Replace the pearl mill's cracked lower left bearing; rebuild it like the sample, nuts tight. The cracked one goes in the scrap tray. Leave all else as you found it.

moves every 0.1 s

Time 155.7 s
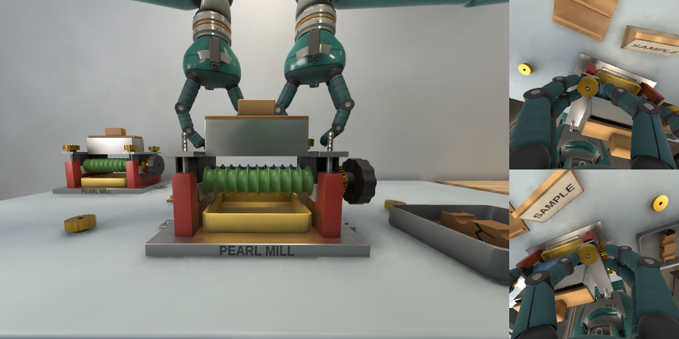C506 R526493322499600500595501468035t500471647i512523647m488522646e594449295 L485495324500600499596500528033t500523645i512474647m488473647e416440297 E501506

R516502525t500506499 L495501531i500507499
R501502521t500507499 L487501513i500503500m500507499
R480500515t500505499 L478500491i500501500m500507498
R475499497t500501500 L484499478i500499500m500502499
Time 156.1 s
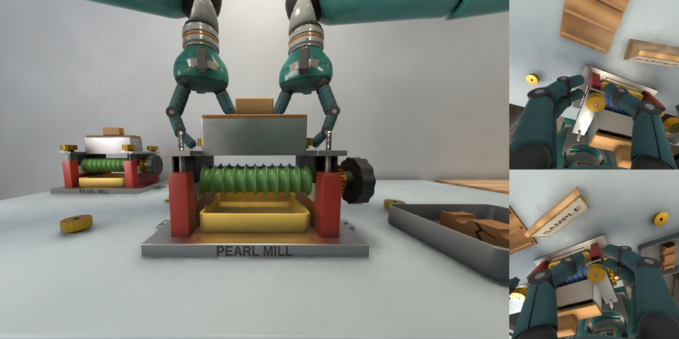C506 R523493330500600500595500468029t500477645i512523647m488523646e590450297 L479495326500600500596500528030t500524645i512478646m488477646e412441296 E501506

R484499480t500499500 L500500476
R491500472e503494497 L508500476m500499500
R493500471m500491499 L506501474t500495499
R503499478m500491499 L511500486t500493499m500500501e507494501
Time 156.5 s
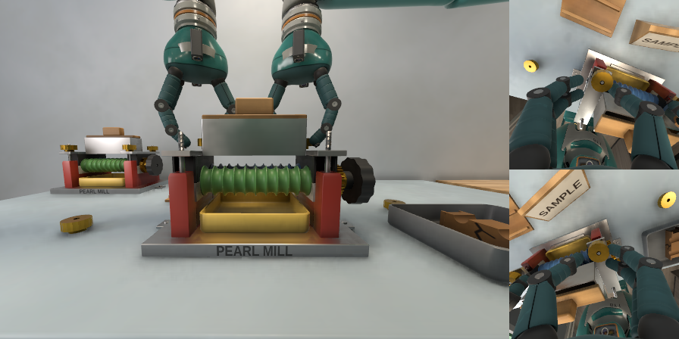C506 R521493319500600500595500468032t500476646i512527648m488524647e589448296 L481495317500600500596500528034t500527646i512477646m488477646e410440294 E501506

R515500488i500496499m500497500 L519500501t500492499
R518501505i500496499m500500501 L514500517t500497499
R513501519i500499499m500502500 L501501527t500501500
R513501525m500501500 L496501532i500506500
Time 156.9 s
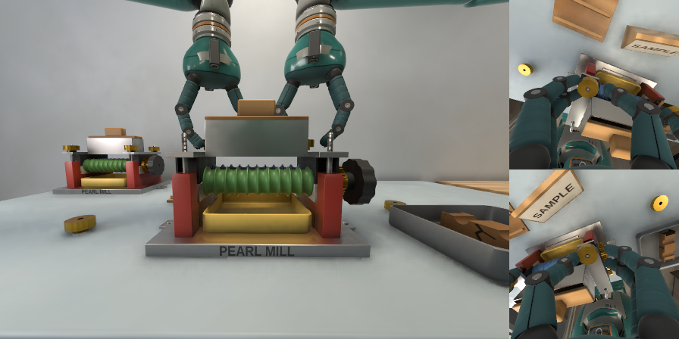C506 R526493322500600500595500468035t500470647i512522646m488523647e594449295 L485495324500600499596500528033t500523645i512474647m488473648e416440297 E501506

R516502525t500506499 L496501530i500507499
R501502521t500508498 L488500513i500502499m500507498
R479500515t500505499 L478500490i500501500m500507498
R475499497t500501500 L483500478i500499500m500502499
